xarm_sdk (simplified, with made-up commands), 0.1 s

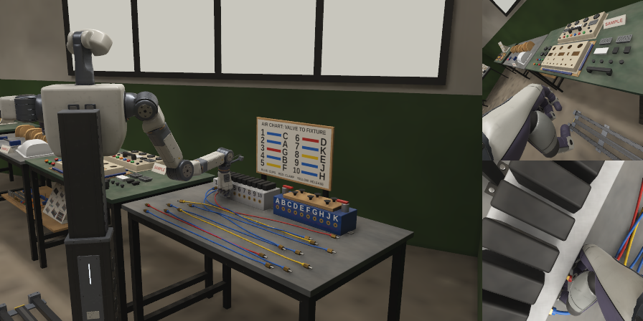R 464 -575 38, 66 27 -70, -63 -30 -71, 0, tips 17 39 104, 18 62 107, 7 45 62, -10 43 55, -22 42 51. L 500 255 317, 0 0 -100, -100 0 0, 15, tips 17 -25 106, 17 -68 107, 6 -44 74, -10 -40 66, -21 -39 60. Base. Camera -1789 -329 728, 96 -15 -22, -15 -99 0
right.set_servo_cartesian([464.0, -575.3, 37.6, -134.4, -1.9, -66.3])
right.set_gripper_position(0)
right.move_thumb(16.9, 38.9, 104.4)
right.move_index(17.9, 62.3, 107.2)
right.move_middle(6.7, 45.2, 62.3)
right.move_ring(-9.8, 42.9, 55.5)
right.move_little(-21.9, 41.9, 50.7)
left.set_servo_cartesian([500.1, 255.4, 317.2, -179.9, -0.1, -90.0])
left.set_gripper_position(137)
left.move_thumb(17.0, -25.4, 106.3)
left.move_index(17.2, -68.3, 107.4)
left.move_middle(6.5, -43.5, 74.4)
left.move_ring(-10.0, -39.8, 66.2)
left.move_little(-20.9, -38.7, 59.5)
base.move(0.0, 0.0, 0.0)

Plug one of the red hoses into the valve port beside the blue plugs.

right.set_servo_cartesian([464.5, -577.1, 36.8, -138.2, -3.4, -65.4])
right.move_thumb(22.5, 58.5, 91.3)
right.move_index(22.9, 40.0, 92.3)
right.move_middle(6.7, 45.2, 62.2)
right.move_ring(-9.9, 43.2, 55.1)
right.move_little(-21.6, 41.9, 50.7)
left.set_servo_cartesian([501.7, 253.5, 316.9, -180.0, -0.1, -90.0])
left.set_gripper_position(143)
left.move_thumb(16.4, -24.6, 106.3)
left.move_index(17.0, -68.7, 107.0)
left.move_middle(6.5, -43.5, 74.6)
left.move_ring(-10.0, -39.7, 66.2)
left.move_little(-20.6, -38.8, 59.6)
base.move(0.1, 0.0, 0.0)
